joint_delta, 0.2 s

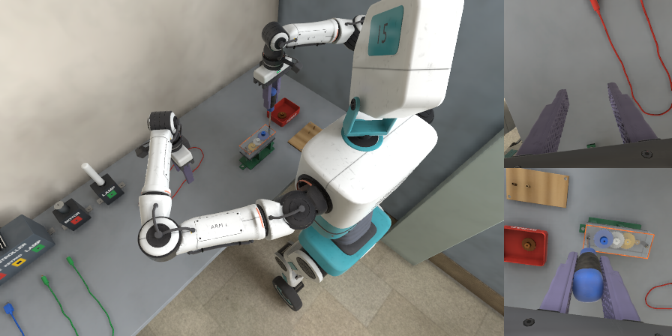R joints 109 15 -84 88 -73 101 -111, 432 -22 262, 1 0 -100, -11 99 -1, 29. L joints 112 69 -101 105 -80 97 -51, 424 365 184, 0 0 -100, 100 6 0, 54. Torso joints 384. Base. Camera -110 484 1006, 42 -32 -85, -63 -78 -2

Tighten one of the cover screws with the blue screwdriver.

R481499521501484514294471 L500501500501500500500500 B500500500
